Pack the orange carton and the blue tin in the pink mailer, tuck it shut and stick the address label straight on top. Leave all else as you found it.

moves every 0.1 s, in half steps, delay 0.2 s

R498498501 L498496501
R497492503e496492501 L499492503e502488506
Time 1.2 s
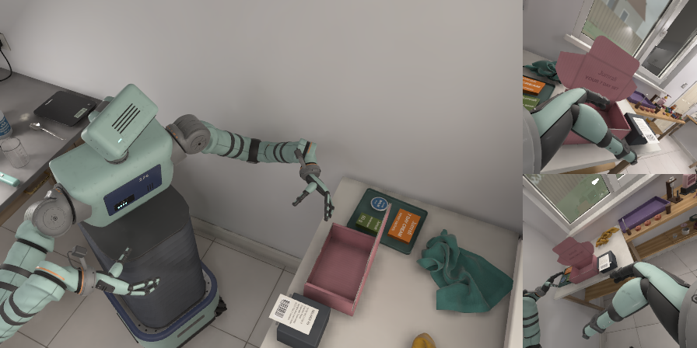C548 R420736391550531581568543441081t513490603i518589604m503590605e325761363 L525769457457524413410492543081t513510603i518411604m503411605e479799548

R497480503e489472504 L497480503e506464523
R495466504497500499500e482452509 L495466504499500498500e507442531
R493456505e481440511 L495456504e506428530
R496490508500500500500e508504497 L501498502498500501500
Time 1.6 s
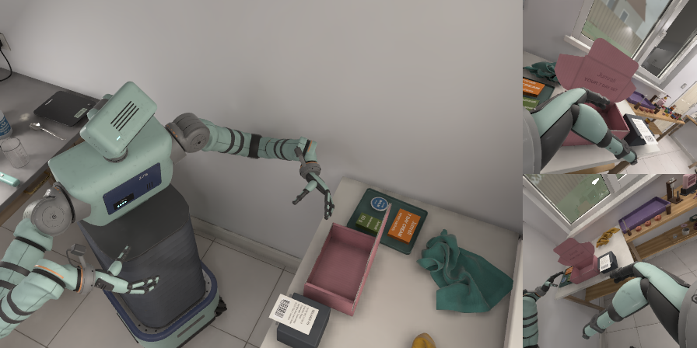C548 R420734391550531581568543441081t513490603i518589604m503590605e324758364 L524766456456524413410492543081t513510603i518411604m503411605e479795550

hold
L500498500500500500500
hold
hold
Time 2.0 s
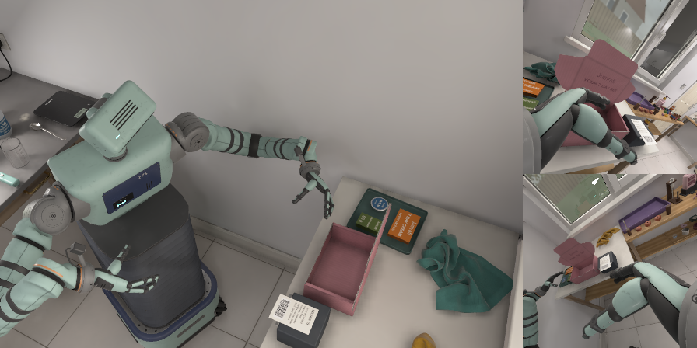C548 R420734392550531581568543441081t513490603i518589604m503590605e324757364 L525766457457523413410492543081t513510603i518411604m503411605e479795550

L499496503e499510485
Le493534456
Le487550426
Le484550412
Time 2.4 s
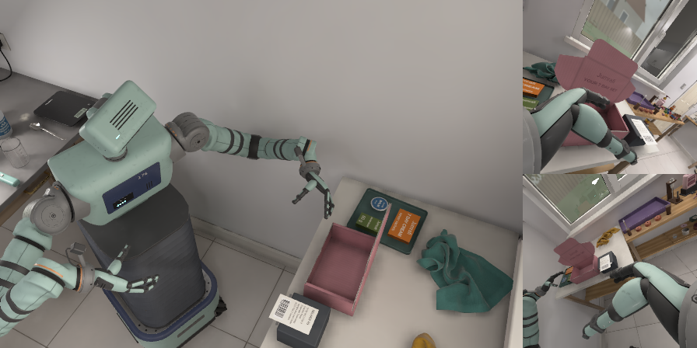C548 R420734392550531581568543441081t513490603i518589604m503590605e324757364 L525766457457524413410492543081t513510603i518411604m503411605e479796549

Le484542406
Le485532403
Le490520419
hold
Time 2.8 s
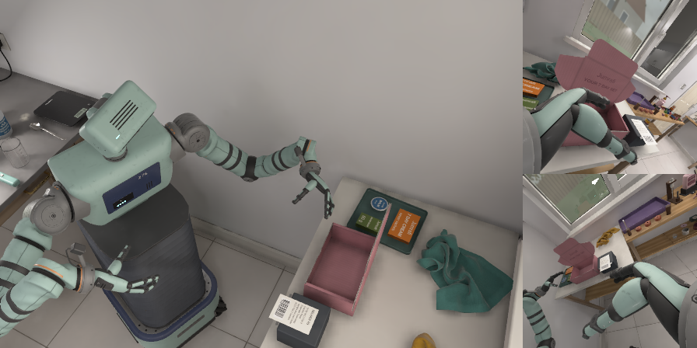C548 R420734392550531581568543441081t513490603i518589604m503590605e324757364 L525766457457523413410492543081t513510603i518411604m503411605e476806532

hold
hold
R497494503 L497494503
R497486503499500498500e492482503 L497484503e505482532
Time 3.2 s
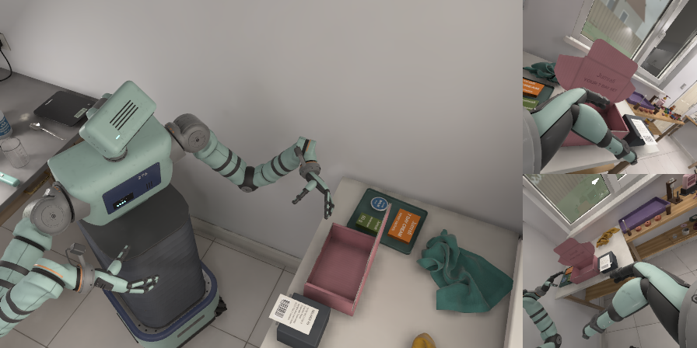C548 R420734392550531581568543441081t513490603i518589604m503590605e324757364 L524766457457524413410492543081t513510603i518411604m503411605e475809522

R497472503e484460508 L497470503e508456563
R496460506e483444512 L498458505497500499500e504436571
R494452506e486438514 L498452505e506426564
R495444504497500499500e489434510 L497446503e512418557
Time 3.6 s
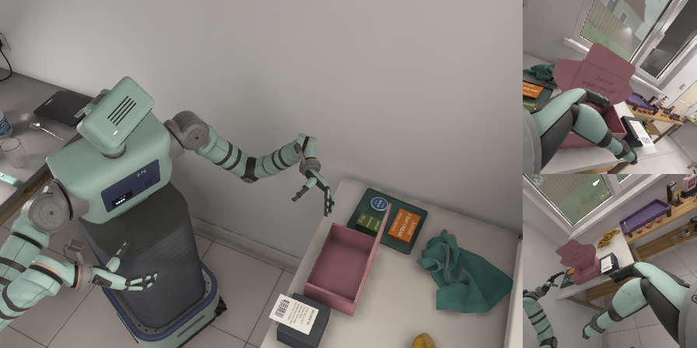C548 R420729392550531581569542441081t513490603i518589604m503590605e322753364 L524762457456524413410492543081t513510603i518411604m503411605e476804530

R498450501e493440511 L498450501e508426542
R499460498e493448511 L500458500e501436527
R499458498e495448510 L500456500e502436525
R498458501e495450510 L498458501e501438521
